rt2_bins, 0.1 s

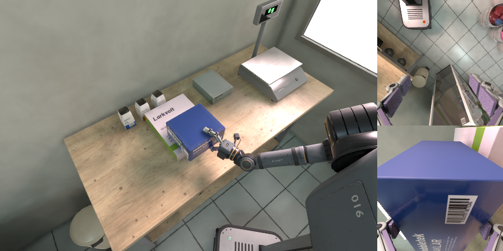R 406 -422 125, 89 -45 0, 0 0 -100, 100. L 403 336 434, 0 0 -100, 0 100 0, 106. Camera 398 82 922, 9 -57 -82, -99 -15 0

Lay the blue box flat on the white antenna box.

0 128 128 126 129 129 128 0 128 128 128 128 128 128 0
